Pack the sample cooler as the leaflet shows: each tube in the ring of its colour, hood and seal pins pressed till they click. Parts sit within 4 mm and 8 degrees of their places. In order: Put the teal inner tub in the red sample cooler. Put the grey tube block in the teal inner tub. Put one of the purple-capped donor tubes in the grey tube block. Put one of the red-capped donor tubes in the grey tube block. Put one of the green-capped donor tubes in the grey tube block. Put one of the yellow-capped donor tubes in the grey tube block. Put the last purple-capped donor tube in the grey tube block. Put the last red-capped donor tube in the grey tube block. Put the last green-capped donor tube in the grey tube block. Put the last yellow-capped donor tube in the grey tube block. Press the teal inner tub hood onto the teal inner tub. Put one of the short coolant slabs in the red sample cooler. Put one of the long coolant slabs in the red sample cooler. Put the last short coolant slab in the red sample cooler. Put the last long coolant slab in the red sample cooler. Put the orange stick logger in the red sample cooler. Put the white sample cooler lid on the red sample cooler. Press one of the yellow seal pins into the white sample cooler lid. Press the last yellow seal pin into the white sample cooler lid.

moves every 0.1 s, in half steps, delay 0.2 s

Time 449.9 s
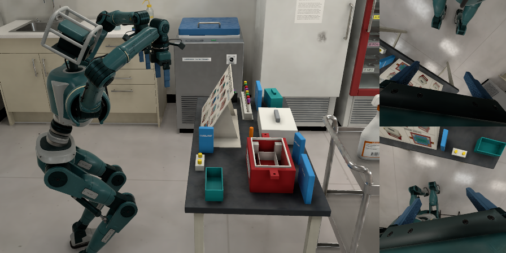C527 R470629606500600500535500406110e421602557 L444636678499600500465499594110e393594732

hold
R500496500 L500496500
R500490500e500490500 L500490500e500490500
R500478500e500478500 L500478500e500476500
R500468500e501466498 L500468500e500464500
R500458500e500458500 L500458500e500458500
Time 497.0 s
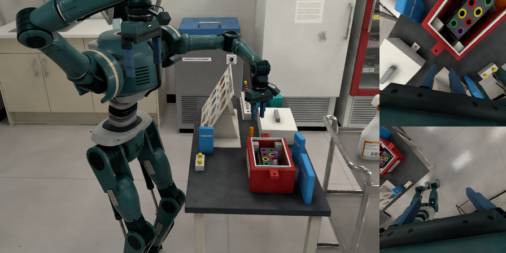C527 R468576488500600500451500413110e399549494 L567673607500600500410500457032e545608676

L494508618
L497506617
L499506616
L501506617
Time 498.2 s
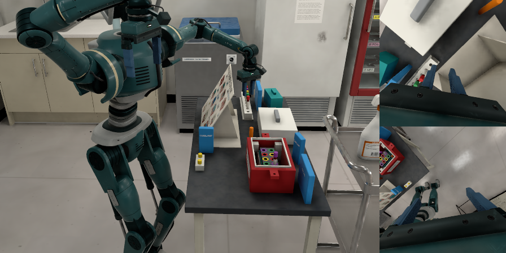C527 R468576488500600500451500413110e399549494 L569677680500600500409500458032e507602716

L515536590500500500500e497500501
L509558558
L503564529
L503556508
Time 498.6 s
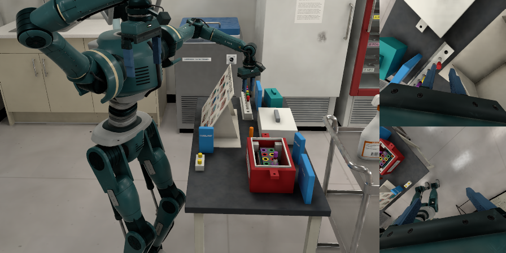C527 R468576488500600500451500413110e399549494 L572683701499600500409500457032e503602718

L502536501
L501516498
hold
L500500500
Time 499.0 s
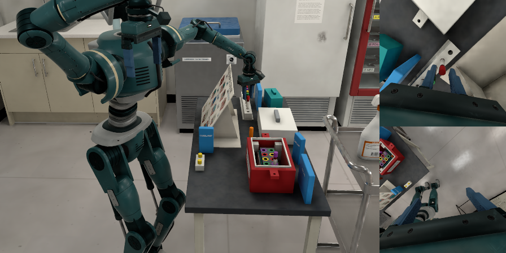C527 R468576488500600500451500413110e399549494 L573693703500600500409500458032e507603717

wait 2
L500500500500500500493
hold
L500500500500500500493
L500500500500500500493
hold
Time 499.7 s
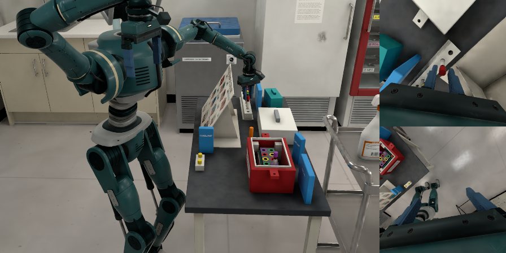C527 R468576488500600500451500413110e399549494 L573693703500600500409500458025e507603717

L500500500500500500493
hold
hold
L500490500
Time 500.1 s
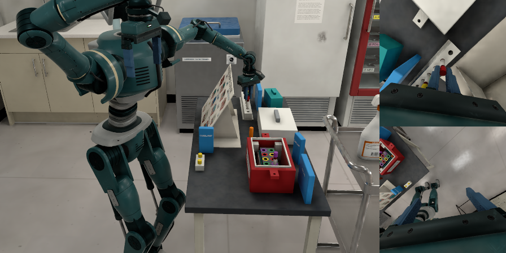C527 R468576488500600500451500413110e399549494 L573693703500600500409500458015e507603717

L500470500500500500494
L500450500
L498436499
L498430499
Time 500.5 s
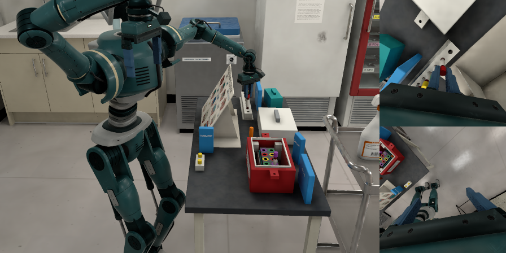C527 R469576488500600500451500413110e399549494 L573689703500600500409500457015e506603717

L500430500
L500430500
L500430500e488504505
L500430496
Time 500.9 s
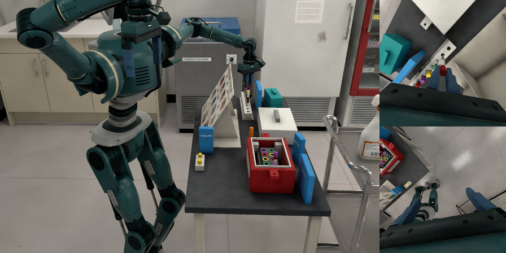C527 R468576488500600500451500413110e399549494 L573675703500600500409500458015e502601719

L499430484
L501438458
L503452423
L506470395
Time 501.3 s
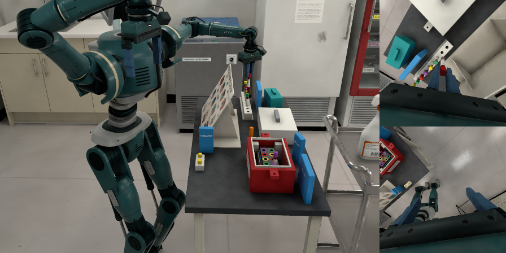C527 R468576488500600500451500413110e399550494 L573660700500600500409500458015e500602720

L506486386
L505494384
L505496384
L505498384
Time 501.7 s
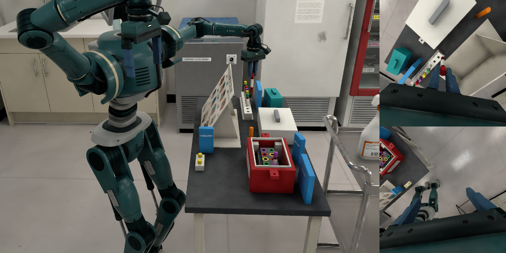C527 R468576488500600500451499413110e399550494 L574654679500600501409500458015e507602717

L505498384e564502458
Re497496496 L505498384e565496452
L505498384
L505496384
